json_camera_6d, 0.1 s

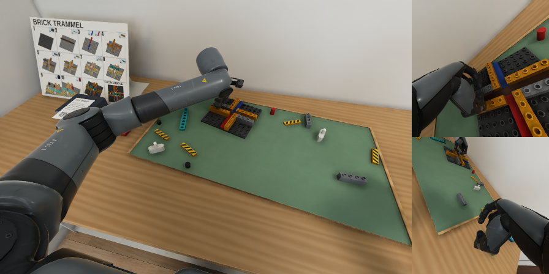R 520 131 337, 0 68 74, -21 -72 66, 7, tips 17 30 108, 25 63 109, 6 44 75, -13 40 66. L 60 -128 706, -3 72 70, -34 65 -68, 3, tips 17 -31 107, 25 -57 108, 6 -45 64, -14 -43 56. Base. Camera 457, 0 -68 -73
{"right": {"position": [0.520, 0.131, 0.337], "rotation": [-0.977, 0.156, -0.145, -0.213, -0.720, 0.661], "gripper": 0.007, "thumb": [0.017, 0.030, 0.108], "index": [0.025, 0.063, 0.109], "middle": [0.006, 0.044, 0.075], "ring": [-0.013, 0.040, 0.066]}, "left": {"position": [0.060, -0.128, 0.706], "rotation": [0.941, 0.256, -0.222, -0.338, 0.647, -0.683], "gripper": 0.003, "thumb": [0.017, -0.031, 0.107], "index": [0.025, -0.057, 0.108], "middle": [0.006, -0.045, 0.064], "ring": [-0.014, -0.043, 0.056]}, "base": [0.000, 0.000, 0.000]}

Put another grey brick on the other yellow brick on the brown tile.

{"right": {"position": [0.510, 0.126, 0.350], "rotation": [-0.986, 0.121, -0.114, -0.166, -0.720, 0.673], "gripper": 0.011, "thumb": [0.017, 0.027, 0.108], "index": [0.025, 0.066, 0.109], "middle": [0.006, 0.044, 0.075], "ring": [-0.013, 0.041, 0.066]}, "left": {"position": [0.060, -0.124, 0.709], "rotation": [0.941, 0.258, -0.218, -0.336, 0.637, -0.694], "gripper": 0.000, "thumb": [0.019, -0.041, 0.103], "index": [0.024, -0.048, 0.103], "middle": [0.006, -0.045, 0.064], "ring": [-0.013, -0.043, 0.056]}, "base": [0.000, 0.000, 0.000]}
